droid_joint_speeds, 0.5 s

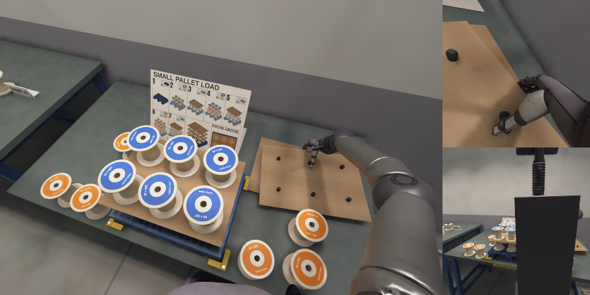R joints 73 42 68 44 -66 -33 -4, 590 -325 46, -22 9 -97, 98 1 -22, 81, tips 12 -11 103, 18 90 103, 4 90 104, -10 90 102. Torso joints 835. Base. Camera 123 3 757, 57 4 -82, 7 -100 0

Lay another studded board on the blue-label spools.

[0.00, 0.00, 0.00, 0.00, 0.00, 0.00, 0.00, 0.32, 0.000, 0.029, 0.001, 0.000, -0.022, 0.001, 0.000, -0.011, 0.000, 0.000, -0.018, 0.000, 0.000, 0.000, 0.000, 0.000]
